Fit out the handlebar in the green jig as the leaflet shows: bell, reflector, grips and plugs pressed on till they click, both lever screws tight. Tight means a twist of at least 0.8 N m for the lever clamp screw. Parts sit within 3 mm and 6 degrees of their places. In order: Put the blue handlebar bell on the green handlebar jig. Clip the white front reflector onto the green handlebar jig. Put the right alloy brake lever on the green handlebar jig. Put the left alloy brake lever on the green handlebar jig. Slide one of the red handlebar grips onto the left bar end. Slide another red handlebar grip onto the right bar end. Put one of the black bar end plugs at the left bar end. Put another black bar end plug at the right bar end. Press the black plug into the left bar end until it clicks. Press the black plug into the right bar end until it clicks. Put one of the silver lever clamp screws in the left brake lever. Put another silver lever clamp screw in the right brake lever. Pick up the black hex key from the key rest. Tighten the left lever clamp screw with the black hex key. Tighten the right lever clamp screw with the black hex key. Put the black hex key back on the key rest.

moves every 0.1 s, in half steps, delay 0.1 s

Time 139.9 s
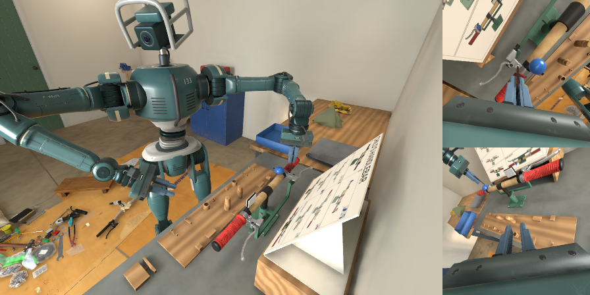C530 R460613377586549511488541410017e353541371 L570611417500600500408500538004e572550493

L512504492500622500500e501496489
L509504489502620499500e500496487
L506504487502620499500
L503504484502622499500
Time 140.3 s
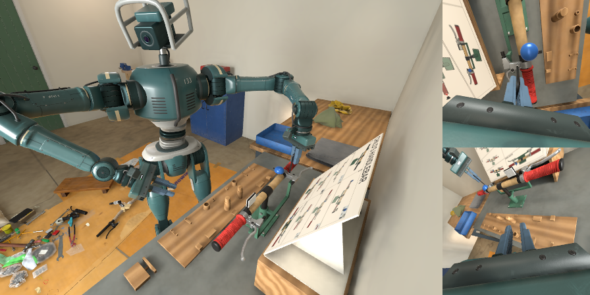C530 R460613377586549511488541410017e353541371 L571611415500600500470500595004e572549491

L499504485500620500500
L495504487500620500500
L494504487500620500500e499498485
L490504489502620499500e499496485
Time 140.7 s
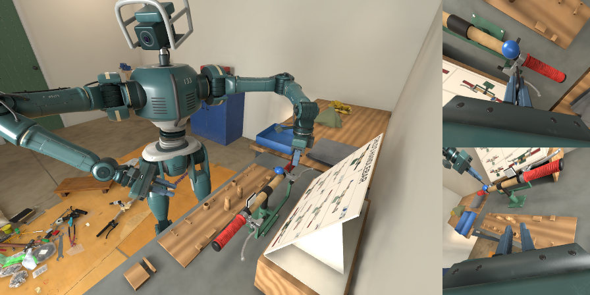C530 R460613377586549511488541410017e353541371 L571611412500600500554501584004e572550488

L489504491502618499500e499498485
L489504493500580500500
L494504496500534500500
L495504498
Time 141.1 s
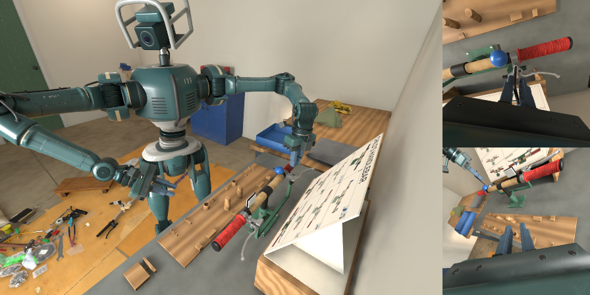C530 R460613377586549511488541410017e353541371 L570611411500600499593500537013e572549486

L496504499502508499500
L496504499502506499500
L496504499502496499500
L495504498500486500500
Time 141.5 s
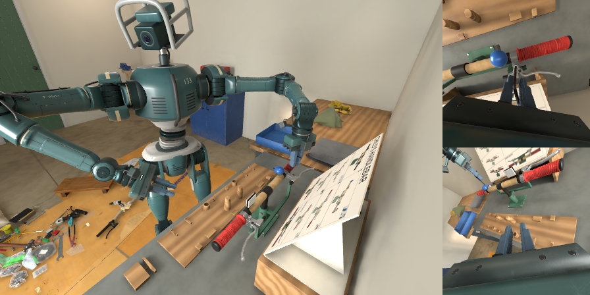C530 R460613377586549511488541410017e353541371 L570611411500600500593500538013e572549486

L495504498500478500500
L497504499500476500500
L497504499502476499500
L496504499501474502500
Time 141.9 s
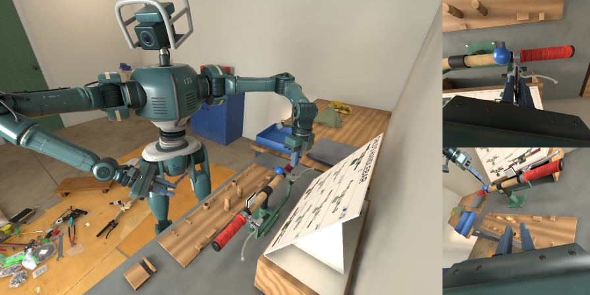C530 R460613377586549511488541410017e353541371 L570611411500600499584500554009e572550486

L496504499501474502500
L497504499500474500500
L499504498502476499500
L499502498500478500500
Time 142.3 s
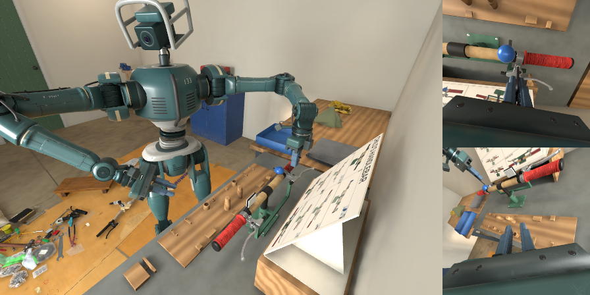C530 R460613377586549511488541410017e353541371 L570611411500600500571500571005e572550486

L500502500500478500500
L500502500500478500500
L500502500500484500500
hold
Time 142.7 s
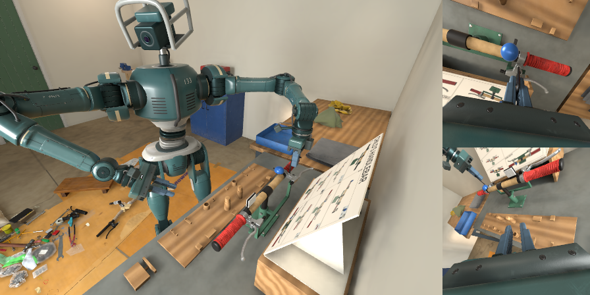C530 R460613377586549511488541410017e353541371 L570611411500600500559500581004e572550486

L500502500
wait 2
L500500500
L502498499
L502494499
L500490500
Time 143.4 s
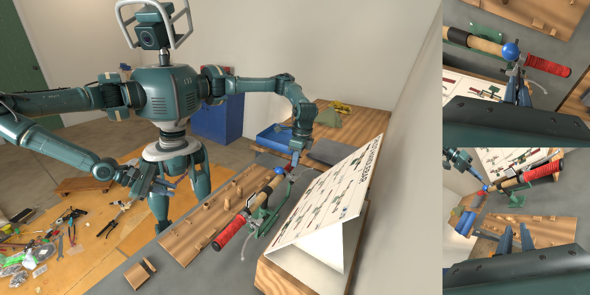C530 R460613377586549511488541410017e353541371 L570611411500600500558500582004e572550486

L500486500
L500488500
hold
L500498500
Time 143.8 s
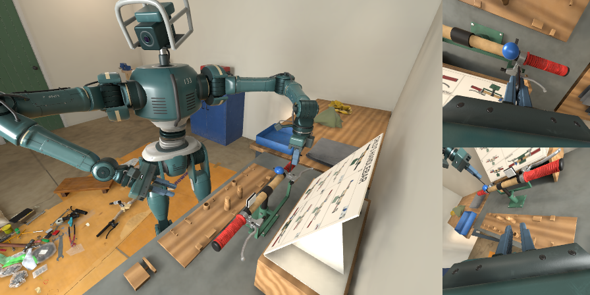C530 R460613377586549511488541410017e353541371 L570609411500600500558500582004e572549486

hold
hold
L500476500
L500452500e499478496
L499432498501496502500
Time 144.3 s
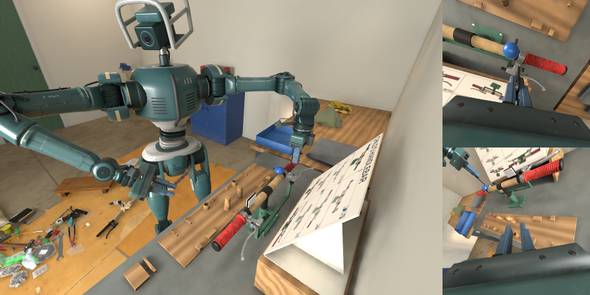C530 R460613377586549511488541410017e353541371 L570606411500600500558500582004e572549486

L494428496501488502500
L487450487501466502500
L478478480500442500500
L469494473500422500500
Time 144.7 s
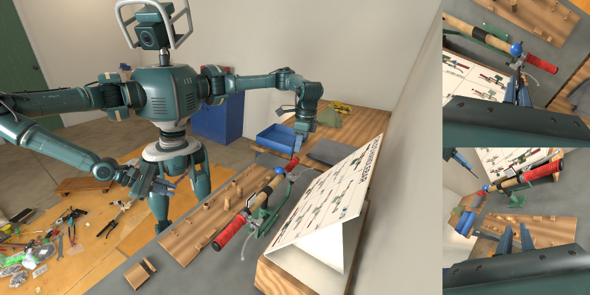C530 R460613377586549511488541410017e353541371 L568594409499600500543500590004e571544485

L463498466500410500500
L462502464500404500500e494490464
L462502462498400501500e493490462
L458500464498400501500e492490465
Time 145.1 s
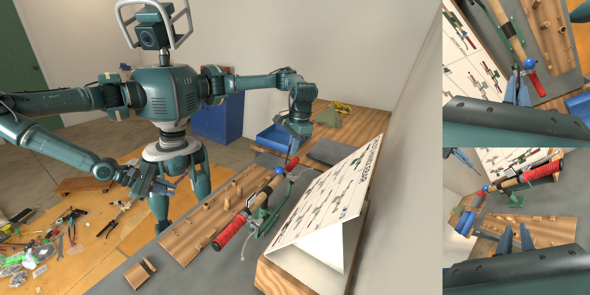C530 R460613377586549511488541410017e353541371 L561594402499600500479500598004e570543478

L453500461498400501500e490492459
L452500459500400500500e487488456
L452498459498402501500
L450498458498400501500
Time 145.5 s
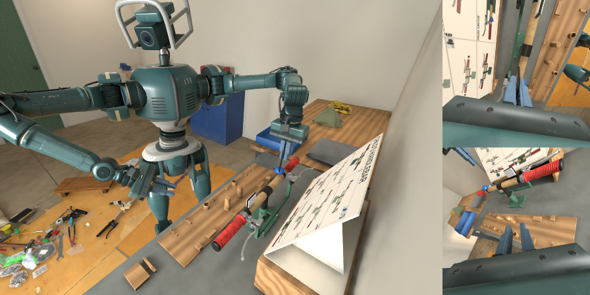C530 R460613377586549511488541410017e353541371 L551594394500600500420500560004e568541469

L450500458498400501500
L450500454500400500500
L451500449498400501500
L448500448498400501500
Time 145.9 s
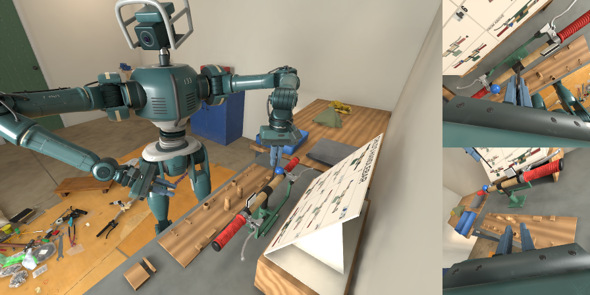C530 R460613377586549511488541410017e353541371 L541593385500600499400500491004e564539459

L449500450498402501500e465488442
L450500447498400501500e461486442
L452500447498400501500e457486443
L455500444501400502500
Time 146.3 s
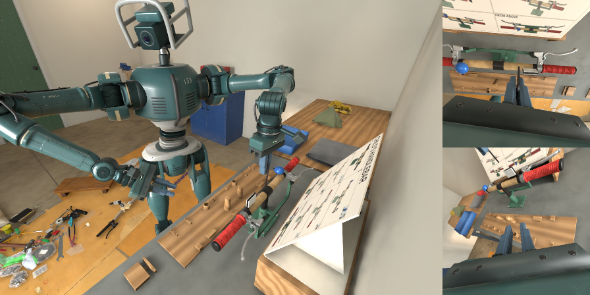C530 R460613377586549511488541410017e353541371 L530593374501600499431500427004e557537447

L459498442500402500500
L460500444498404501500
L461502448498410501500
L467506454498424501500
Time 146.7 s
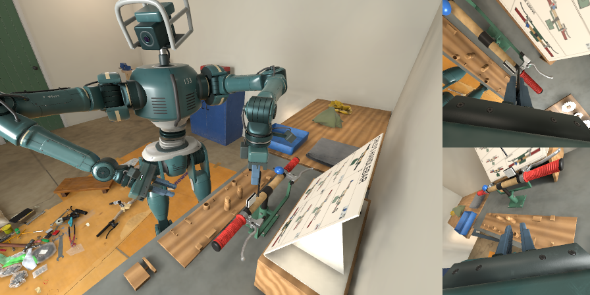C530 R460613377586549511488541410017e353541371 L521593362501600500494500400004e546536435

L474514462500438500500
L484536478500462500500
L491554493500482500500
L496558501
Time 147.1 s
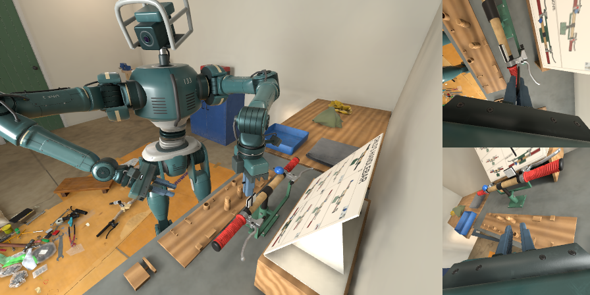C530 R460613377586549511488541410017e353541371 L516599356501600501532500405004e538538427

L497546503
L499526503
hold
hold
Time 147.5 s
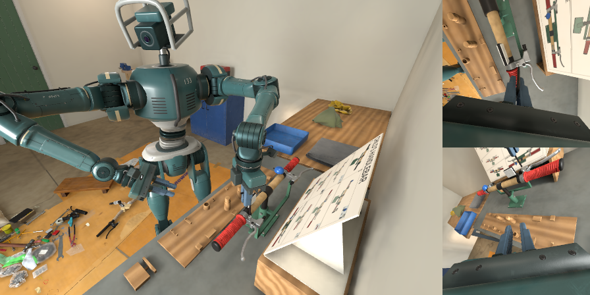C530 R460613377586549511488541410017e353541371 L516606356501600500533500406004e538542427

L500502500
L500506500499498498500
L502510499
L502510499
L500510500
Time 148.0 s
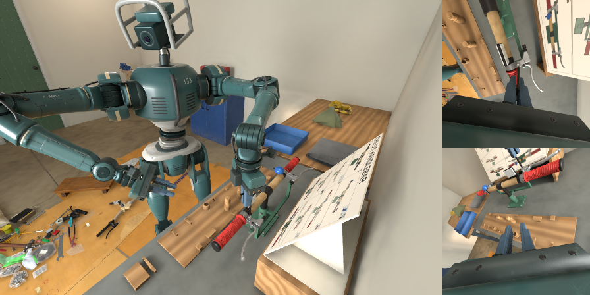C530 R460613377586549511488541410017e353541371 L516608356502600500534500406004e538543427

L500510500
L500508500
L500508500
L500500500
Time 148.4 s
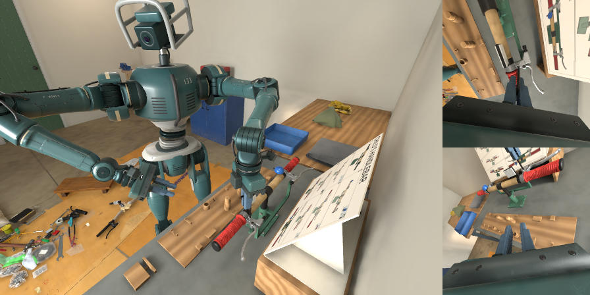C530 R460613377586549511488541410017e353541371 L516610356502600500534499406004e539544427

hold
hold
hold
hold
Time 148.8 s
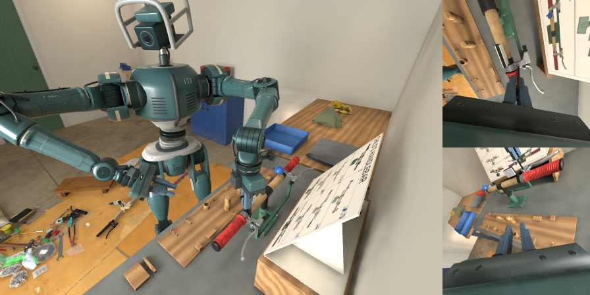C530 R460613377586549511488541410017e353541371 L516610356502600500534499406004e538544427

hold
L501498502502498499500
L501496502
L499496503
L499498503500498500500
L501504502
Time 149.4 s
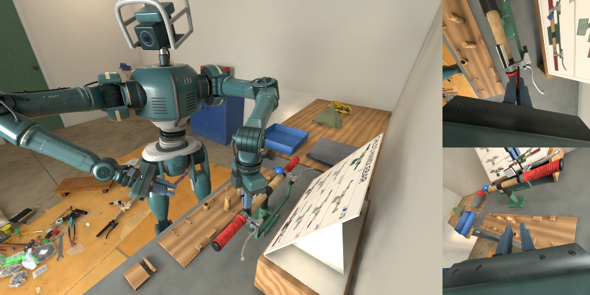C530 R460613377586549511488541410017e353541371 L516609356502600501535500406004e538543427

L501510502500500500500
L501512502500506500500
L501508502502520499500
L501504504502556499500
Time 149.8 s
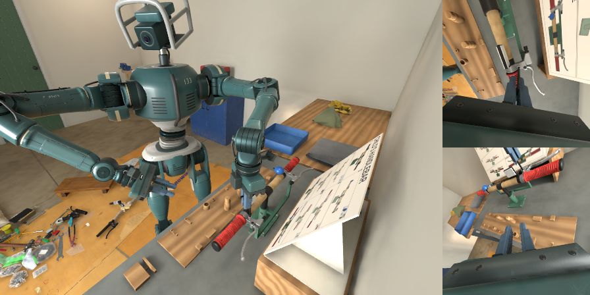C530 R460613377586549511488541410017e353541371 L516610357502600501534500406004e539544427

L502504506502594499500
L503504509501612502500
L504504511501618502500
L508504512501618502500
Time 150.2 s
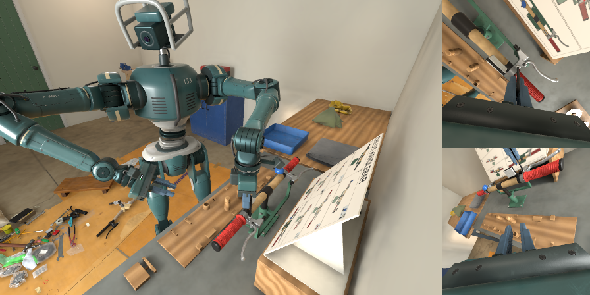C530 R460613377586549511488541410017e353541371 L516611358502600500478501402004e540545428

L510504509502616499500
L511504509502618499500
L513504506500618500500
L514504504501618502500
